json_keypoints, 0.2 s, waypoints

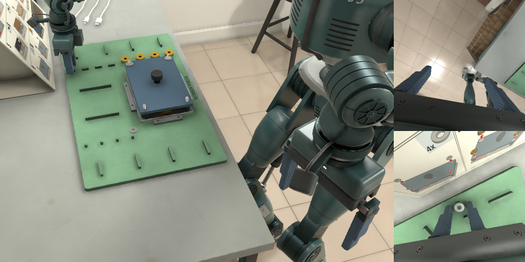R 501 -522 30, 0 0 -100, -55 -84 0, 30. L 488 343 319, 0 0 -100, 0 -100 0, 110. Base. Camera 864 553 842, -44 -57 -70, -81 58 3
{"right": {"points": [500.8, -521.3, 150.3, 514.1, -500.8, 30.2, 486.9, -542.4, 30.4]}, "left": {"points": [488.5, 343.3, 438.9, 488.5, 278.3, 318.9, 488.4, 408.3, 318.9]}, "base": [0.0, 0.0, 0.000]}

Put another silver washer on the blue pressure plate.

{"right": {"points": [500.4, -520.6, 150.3, 506.2, -513.3, 30.2, 495.1, -529.9, 30.3]}, "base": [-0.1, 0.1, 0.000]}
